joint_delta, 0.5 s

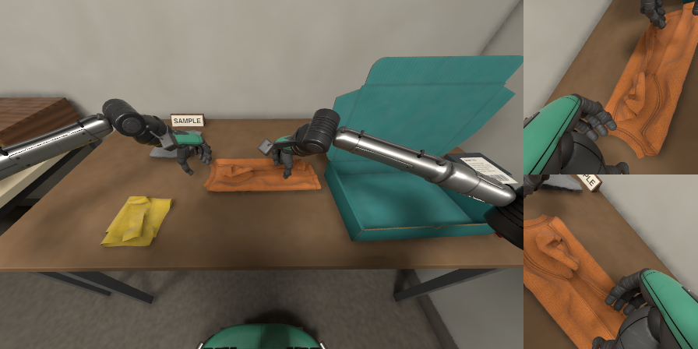R joints 80 42 -74 111 47 -71 50, 549 -62 86, 5 1 -100, 95 32 4, 44, tips 15 17 124, 21 76 125, 4 77 125, -13 77 121, -28 78 109. L joints 83 62 -74 107 77 -56 9, 553 191 93, 0 1 -100, -81 59 0, 44, tips 15 -18 124, 21 -76 125, 4 -76 125, -13 -76 122, -28 -78 110. Torso joints 202. Base. Head 0 35. Camera 164 0 451, 70 0 -71, 0 -100 0

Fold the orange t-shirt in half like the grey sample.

R510475505479578536377500t500500500i500500500m500500500r500500500l500500500 L490462534353682467161499t500500500i500500500m500500500r500500500l500500500 B500500500
